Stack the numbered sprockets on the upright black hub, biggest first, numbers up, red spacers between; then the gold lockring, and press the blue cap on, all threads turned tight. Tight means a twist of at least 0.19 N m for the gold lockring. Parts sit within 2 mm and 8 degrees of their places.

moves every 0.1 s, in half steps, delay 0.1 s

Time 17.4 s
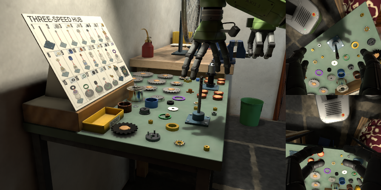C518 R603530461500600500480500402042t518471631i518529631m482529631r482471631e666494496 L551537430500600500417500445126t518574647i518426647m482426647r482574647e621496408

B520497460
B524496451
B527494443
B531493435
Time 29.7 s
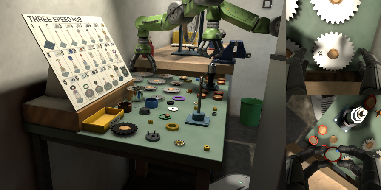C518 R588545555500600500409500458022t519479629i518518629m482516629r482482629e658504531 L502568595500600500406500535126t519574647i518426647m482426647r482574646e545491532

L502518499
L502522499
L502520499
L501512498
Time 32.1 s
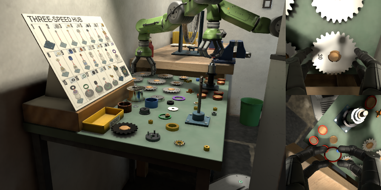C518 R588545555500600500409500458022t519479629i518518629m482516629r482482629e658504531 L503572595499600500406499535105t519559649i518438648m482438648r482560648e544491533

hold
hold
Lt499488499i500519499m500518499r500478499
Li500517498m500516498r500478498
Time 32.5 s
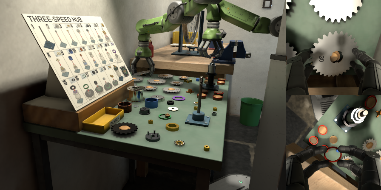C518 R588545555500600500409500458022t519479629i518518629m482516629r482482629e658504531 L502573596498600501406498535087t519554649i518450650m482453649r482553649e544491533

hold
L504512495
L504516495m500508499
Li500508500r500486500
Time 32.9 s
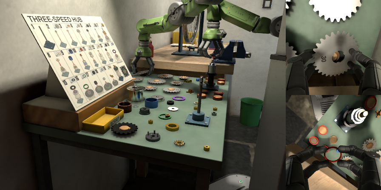C518 R588545555500600500409500458022t519479629i518518629m482516629r482482629e658504531 L502572596497600502406497535071t518546648i518459648m482460648r482546647e545492532

hold
hold
L500500500500500500500
hold
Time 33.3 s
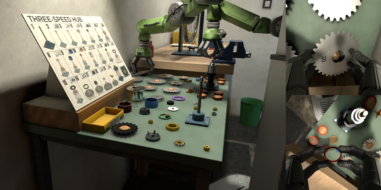C518 R588545555500600500409500458022t519479629i518518629m482516629r482482629e658504531 L502572596496600502406496535071t518546648i518459648m482461648r482545647e545492532

Lt500483496i500521495m500521495r500474495
Lt500482496i500521495r500475495
L502504494t500483496i500521495m500520495r500474494
Lt500491498i500515497m500514497r500479496
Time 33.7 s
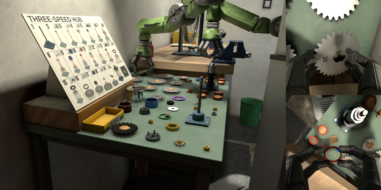C518 R588545555500600500409500458022t519479629i518518629m482516629r482482629e658504531 L502571597495600503406494535050t518534646i518468646m482470645r482536646e546493531

Lt500494499i500512498r500483497
hold
Lt500503502i500504501m500503501r500492501
Lt500523506i500481506m500480506r500516507
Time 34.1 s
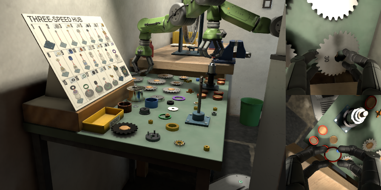C518 R588545555500600500409500458022t519479629i518518629m482516629r482482629e658504531 L502571597494600504406493535041t518529645i518472645m482474644r482530644e546493531

Lt500540503i500464504m500463504r500536505
Lt500537500i500461500m500460500r500544502
R501500498 Lt500528495i500468496m500468496r500538495
Lt500511497m500483496r500521494
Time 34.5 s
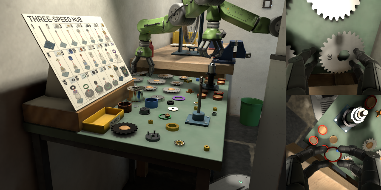C518 R588545555500600500409500458022t519479629i518518629m482516629r482482629e658504531 L502573596495600503406495535105t518564649i518443650m482443650r482559650e546493531

Li500493498m500493498r500505498
Lt500499500i500499499r500497500
Li500501500r500496501
hold
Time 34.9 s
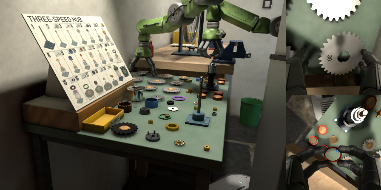C518 R588545555500600500409500458022t519479629i518518629m482516629r482482629e658504531 L502573596496600502406496535126t518574646i518426647m482426646r482576646e545492532

Lm500501500
hold
hold
hold
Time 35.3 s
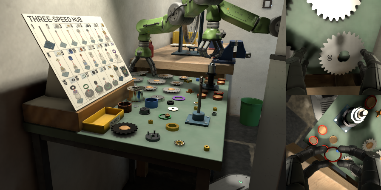C518 R588545555500600500409500458022t519479629i518518629m482516629r482482629e658504531 L502573596497600502406496535126t518574646i518426647m482427647r482574646e545492532

hold
L504490495496500493500
L506484491
L504474493
L504474493
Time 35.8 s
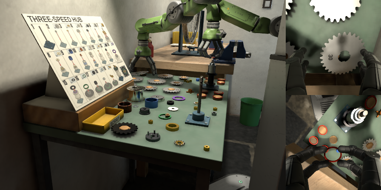C518 R588545555500600500409500458022t519479629i518518629m482516629r482482629e658504531 L502571596500600500406500535126t518574646i518426647m482427647r482574646e544491533

L502478499
hold
L502498499
hold
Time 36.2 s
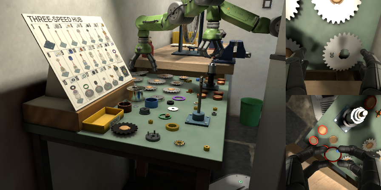C518 R588545555500600500409500458022t519479629i518518629m482516629r482482629e658504531 L503568595500600500406500535126t518574646i518426647m482427647r482574646e545491531

L501496498
L501480498
L502462499
L502454499
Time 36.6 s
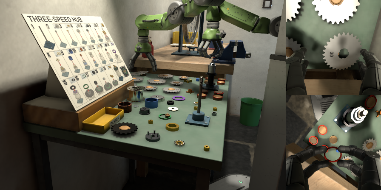C518 R588545555500600500409500458022t519479629i518518629m482516629r482482629e658504531 L503565595500600500406500535126t518574646i518426647m482427647r482574646e545491531

L503458497
L502474499
hold
hold
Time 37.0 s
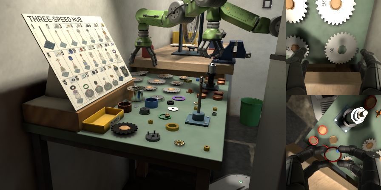C518 R588545555500600500409500458022t519479629i518518629m482516629r482482629e658504531 L503559595500600500406500535126t518574646i518426647m482427646r482574646e546491530

hold
R502504499 L502502499
R502514499e498516499 L503512497e498512501
R502524499e498528501 L503524497e498526501
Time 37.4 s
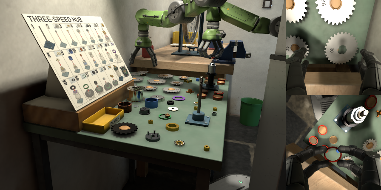C518 R588546555500600500409500458022t519479629i518518629m482516629r482482629e658505531 L503559595500600500406500535126t518574646i518426647m482427646r482574646e545490531

R502526499e498528501 L501526498e498528501
R501516498 L500514500e497516503
hold
hold
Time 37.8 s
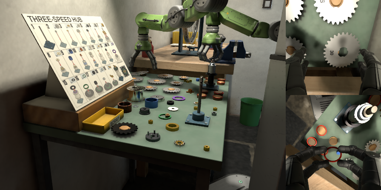C518 R588550555500600500409500458022t519479629i518518629m482516629r482482629e658510531 L503564595500600500406500535126t518574646i518426647m482427646r482574646e545495531

R502498499
hold
hold
Lt500490505i500506503m500506503r500493503
Lt500457511i500519507m500522508r500478508
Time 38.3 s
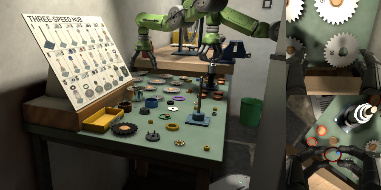C518 R588550555500600500409500458022t519479629i518518629m482516629r482482629e658510531 L503564595500600500406500535126t518574646i518426647m482427647r482574646e545495531

Lt500425505i500541510m500544510r500454510
Lt500406485i500553507m500556506r500444507
Lt500423473i500549502m500541503r500459503
Li500531499r500478500
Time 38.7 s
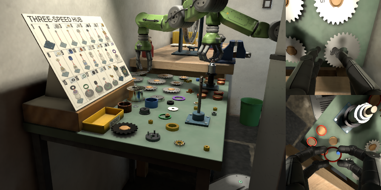C518 R588550555500600500409500458022t519479629i518518629m482516629r482482629e658510531 L503564595500600500406500535004t518488649i518468657m482471657r482529657e545495531

Lt500482488i500511499m500507500r500490499
Lt498493494i500520497m500509497r500492497
Lt495500498i500525488m500513488r500489488
Lt487515502i500524469m500508469r500490470
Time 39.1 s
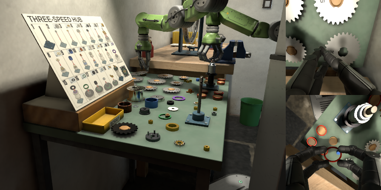C518 R588550555500600500409500458022t519479629i518518629m482516629r482482629e658510531 L503564595500600500406500535000t517478644i518469657m482489655r482511655e545495531

Lt485521502i500516455m500498457r500502457
Lt488520502i500512462m500495463r500505463
Lt495510500i500501478m500497480
Lt497505499i500498492m500498495
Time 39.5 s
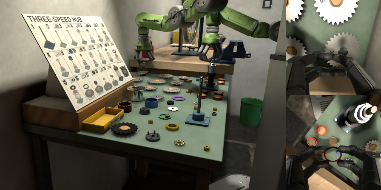C518 R588550555500600500409500458022t519479629i518518629m482516629r482482629e658510531 L503564595500600500406500535000t502499646i518489616m482491613r482509613e545495531

Lt499502500i500499495m500498497r500502497
L501498498t499500500i500500496
L488502505t500500501
L472508513i500501499
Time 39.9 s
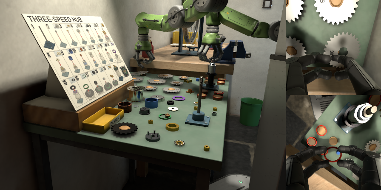C518 R588550555500600500409500458022t519479629i518518629m482516629r482482629e658510531 L502564595500600500406500535000t500501646i518488610m482489609r482511608e545495531

L467518516t500499500
L474528512t500499500i500501499
L488528505
L498522501
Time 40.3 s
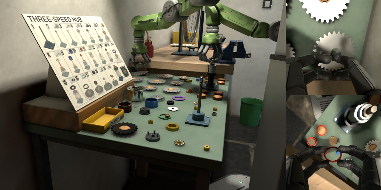C518 R588550555500600500409500458022t519479629i518518629m482516629r482482629e658510531 L496569598500600500406500535000t500500646i518488609m482489609r482511608e540489536

L502518499
L505514497
L507508496
L510502494500502500500
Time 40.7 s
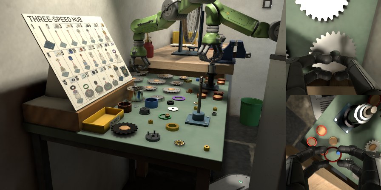C518 R588550555500600500409500458022t519479629i518518629m482516629r482482629e658510531 L496573598500600500406500535000t500500646i518488608m482489609r482511608e539487538

L512494495
L514488494
L515488492
L517492490
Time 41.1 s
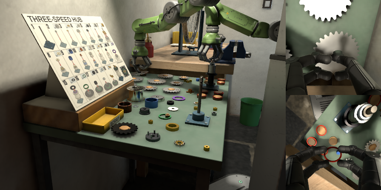C518 R588550555500600500409500458022t519479629i518518629m482516629r482482629e658510531 L498572597500600500407500536000t500500647i518489608m482489609r482511608e541490536

L517494490
L519498491
L519498493t501497499
L521500491t501495499
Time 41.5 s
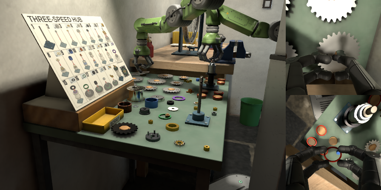C518 R588550555500600500409500458022t519479629i518518629m482516629r482482629e658510531 L501571596500600500407500536000t500505648i518489608m482489609r482511608e543494533

L522502489
L524502488t501491497
L526504488
L526508488t502486495
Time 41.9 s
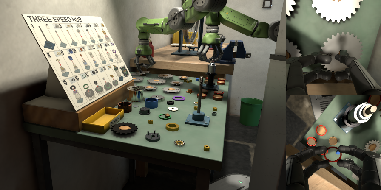C518 R588550555500600500409500458022t519479629i518518629m482516629r482482629e658510531 L503570595499600501407499536008t499513651i518489608m482489609r482511608e546497531

L524506488t502479493
L522506489
L519494491t502472490
L517480492t503469488
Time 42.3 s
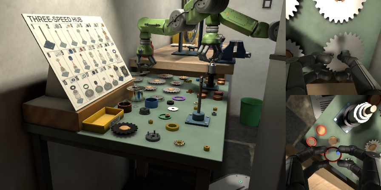C518 R587550555500600500409500458022t519479629i518518629m482516629r482482629e658510531 L505570595498600501407498536013t499518652i518489608m482489609r482511608e548499529

L514466494t503466487
L505458497t501493497
L501470498t499509504
Lt499512506
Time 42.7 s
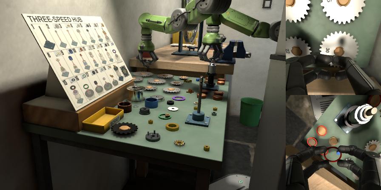C518 R588550555500600500409500458022t519479629i518518629m482516629r482482629e658510531 L507563594500600500407500536000t501489642i518489608m482489609r482511608e548498528

Lt499509504
hold
L502498499
Lt502508503i500498508m500498508r500502508
